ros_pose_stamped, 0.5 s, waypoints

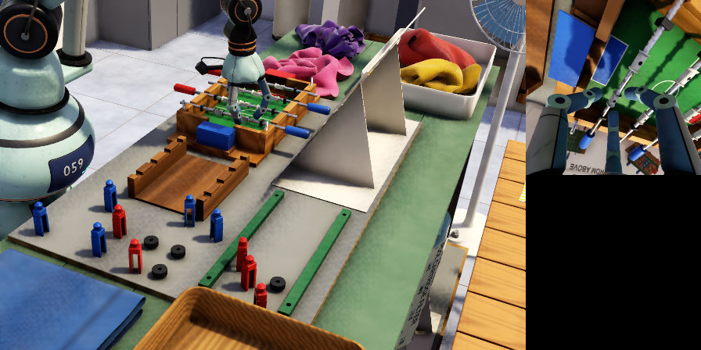R 333 244 82, 6 4 -100, 3 100 5, 38, tips 0 -27 146, 24 14 147, -24 14 147. Base. Camera 885 -962 726, -32 79 -52, 91 41 6
pose: {position: {x: 0.3329, y: 0.2442, z: 0.0825}, orientation: {x: 0.014, y: 0.999, z: 0.023, w: 0.030}}
gripper: {position: 0.0384}
thumb: {thumb_x: 0.0000, thumb_y: -0.0270, thumb_z: 0.1463}
index: {index_x: 0.0235, index_y: 0.0137, index_z: 0.1467}
middle: {middle_x: -0.0236, middle_y: 0.0138, middle_z: 0.1467}
base: {forward: 0.0000, left: 0.0000, turn_left: 0.000}

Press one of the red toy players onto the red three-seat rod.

pose: {position: {x: 0.3325, y: 0.2440, z: 0.0997}, orientation: {x: 0.014, y: 0.999, z: 0.023, w: 0.031}}
gripper: {position: 0.0380}
thumb: {thumb_x: 0.0000, thumb_y: -0.0273, thumb_z: 0.1464}
index: {index_x: 0.0238, index_y: 0.0141, index_z: 0.1466}
middle: {middle_x: -0.0239, middle_y: 0.0144, middle_z: 0.1466}
base: {forward: -0.0001, left: 0.0000, turn_left: 0.000}
